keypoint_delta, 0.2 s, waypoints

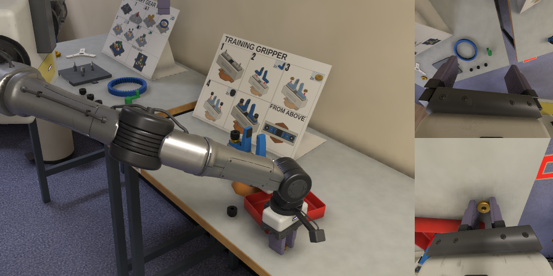R 179 732 823, 0 100 -1, -74 0 -67, 23. L -140 404 1626, 0 100 0, 6 0 -100, 94. Base. Camera 745, 1 49 87, 100 -2 0

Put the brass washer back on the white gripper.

R500491500493499493507499507 B500500500
